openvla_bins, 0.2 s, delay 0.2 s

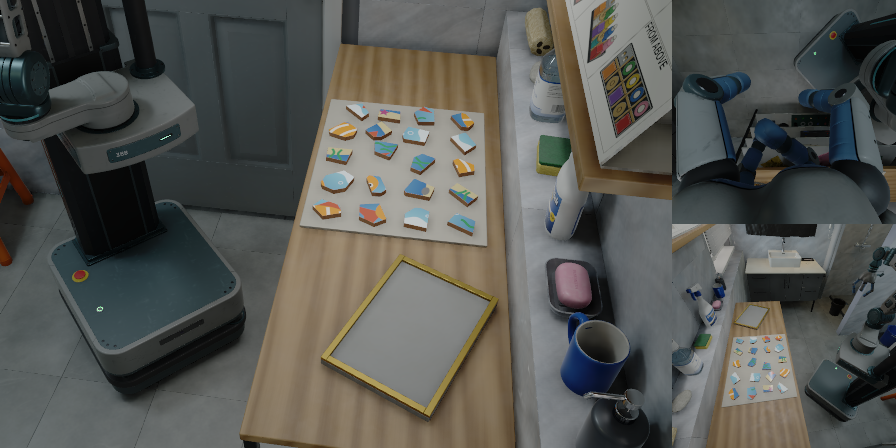R -673 -165 1236, -1 71 71, 81 -40 42, 24, tips 0 -68 157, 39 0 157, 0 -24 109, -39 0 157. Base. Camera 1047, 2 -71 -71

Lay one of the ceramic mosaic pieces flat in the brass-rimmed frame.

128 128 128 128 128 128 39 128 128 128 128 128 128 128 128 126 128 128 128 173 128 128
